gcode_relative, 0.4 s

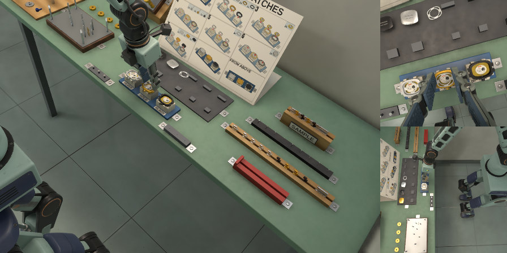R 518 1 888, 26 0 -97, 0 -100 0, 32. Base. Camera -3 -536 1616, 51 36 -78, 67 -73 11

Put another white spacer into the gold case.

G91 G1 X0.4 Y0.1 Z-0.2 A0.0 B0.0 C0.0 S47.3
